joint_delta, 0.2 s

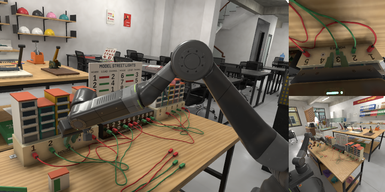R joints -36 57 58 -28 42 54, 734 338 68, 52 -1 -86, 1 100 0, 20. Torso joints 323. Base. Camera 49 663 466, 66 -71 -26, -71 -70 8

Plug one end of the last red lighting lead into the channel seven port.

R491443559464541606500 B500500500
